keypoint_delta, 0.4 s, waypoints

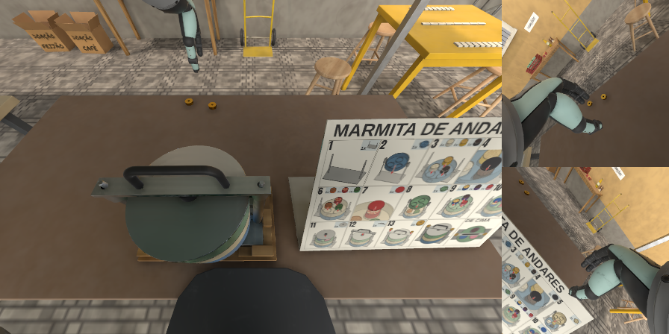R 412 100 182, -1 100 0, -17 0 99, 42, tips 13 12 105, 17 66 105, 3 67 105. L -108 175 354, 0 100 -2, 12 -2 -99, 46, tips 13 -10 105, 18 -69 106, 3 -69 105. Base. Head 0 43. Camera 437, 0 86 51, 100 0 0

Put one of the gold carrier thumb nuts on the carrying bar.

R500500500501500496499501505t500499500i500500500 L477605600484500499520499507t500499500i500501500m501500500 B500500500
